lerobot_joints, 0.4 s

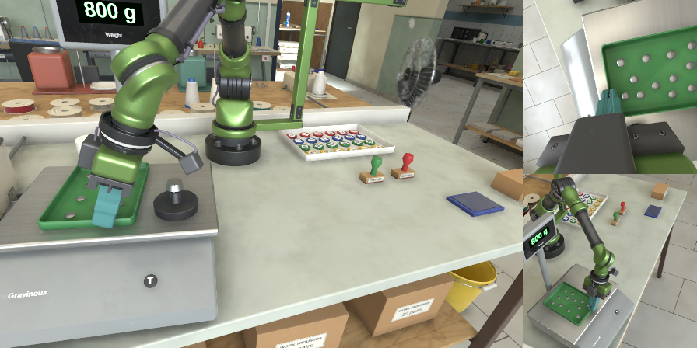R joints 19 36 -14 83 -31 65 59, 418 -307 127, -6 -35 -94, -99 16 0, 2. Camera 821 -233 412, -81 33 -49, 34 94 7
{"j1.pos": 18.7, "j2.pos": 36.0, "j3.pos": -14.1, "j4.pos": 82.9, "j5.pos": -31.2, "j6.pos": 64.7, "j7.pos": 59.1, "grip.pos": 3}

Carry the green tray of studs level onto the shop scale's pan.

{"j1.pos": 18.7, "j2.pos": 36.1, "j3.pos": -14.1, "j4.pos": 82.9, "j5.pos": -31.1, "j6.pos": 64.6, "j7.pos": 59.2, "grip.pos": 17}
